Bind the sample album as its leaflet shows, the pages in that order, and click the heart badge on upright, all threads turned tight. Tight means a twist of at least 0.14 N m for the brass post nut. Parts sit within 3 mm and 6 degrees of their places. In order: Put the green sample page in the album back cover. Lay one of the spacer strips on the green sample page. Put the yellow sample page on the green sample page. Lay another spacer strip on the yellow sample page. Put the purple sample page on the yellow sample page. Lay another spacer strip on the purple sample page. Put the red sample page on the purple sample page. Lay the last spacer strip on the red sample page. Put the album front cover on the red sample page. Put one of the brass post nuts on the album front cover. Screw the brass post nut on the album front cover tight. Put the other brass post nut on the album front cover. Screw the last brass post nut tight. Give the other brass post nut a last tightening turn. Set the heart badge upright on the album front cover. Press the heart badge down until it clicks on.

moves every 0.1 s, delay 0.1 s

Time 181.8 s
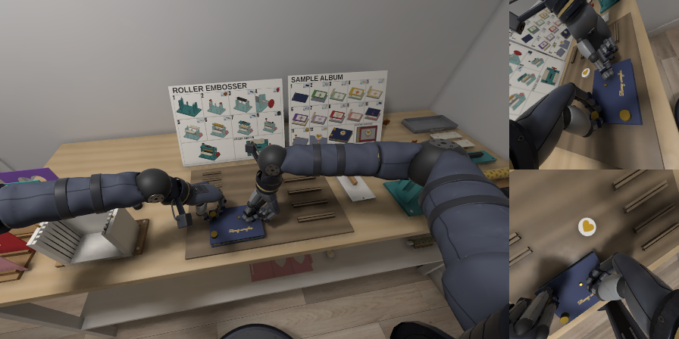C546 R494633330437570466561572534000t516542624i524552625m505546622r490541560l479540555e586569320 L469633332499600499414499449011t516467624i523443625m507438625r490460558l479460552e383561282 E490546

L499500502500533499500e507503507
L499500502500535499500t498494498i500502499r499499499l500499499
L500499502500535499500
L500500502500542499500e520515516
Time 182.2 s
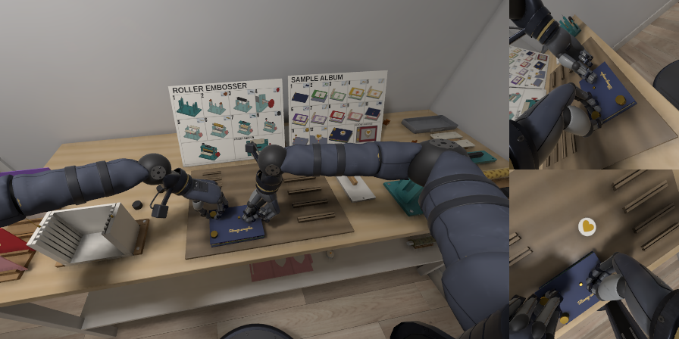C546 R494633330437570466561572534000t516542624i524552625m505546622r490541560l479540555e587569320 L469633332499600499400499496012t516467624i524442625m507438625r490458556l478458551e387565285 E490546

L500500502500553500500r500498499
L501500502500559500500e542506531
Rt500504499 L501500502500561499500
L501499502500561499500e550498529
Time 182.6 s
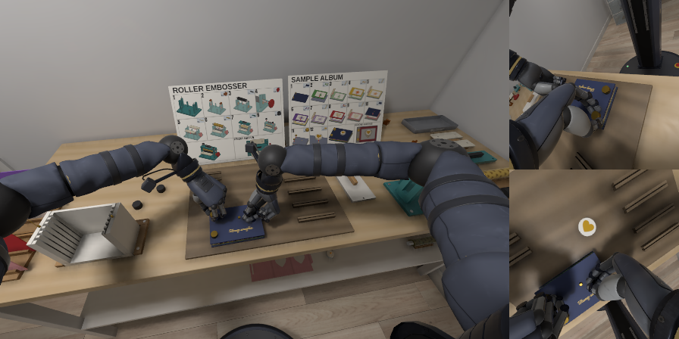C546 R494633330437570465561572534000t516542624i524552625m505546622r490541560l479540555e587569320 L468633333500600500429500570012t516467624i524442625m507438625r490457556l478458551e402568296 E490546

Rm501505503 L502499502500561500500
L502499502500561501500
L502499501499561501500e543491515
Rm500505502 L502499501499546500500t499497499i500501500m500502499
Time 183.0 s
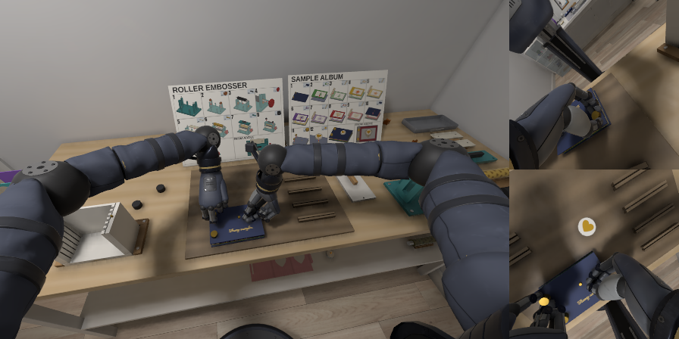C546 R495633330437570465561572534000t516542624i524552625m506546623r490541560l479540555e587569320 L468633333500600500509500600012t516468624i524442625m507439625r490457556l478458551e421566305 E490546

L502499500499526500500t500501500i500499500m500499500
L501500500500512500500t500502500i500499500m500498500
L501500500500506500500t500503500i500497500m500497500
L501500500500488500500t500503500i500497500m500496500
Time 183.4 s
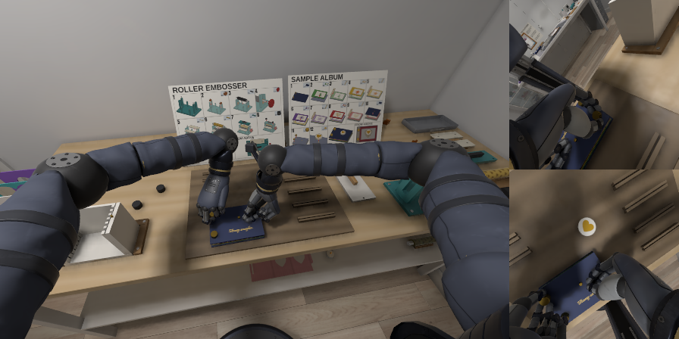C546 R495633330437570465561572534000t516542624i524552625m505546622r490541560l479540555e587569320 L469633333501600499534500594017t516470624i524440625m507436625r490457556l478458551e426565306 E490546

L500500500500463501500m500498500e483504495
L499500500500448500500t499500500m500499500
L499500500500444500500i500497500r500502504l500501503e462507486
L499500499500443500500t499500500i500497500
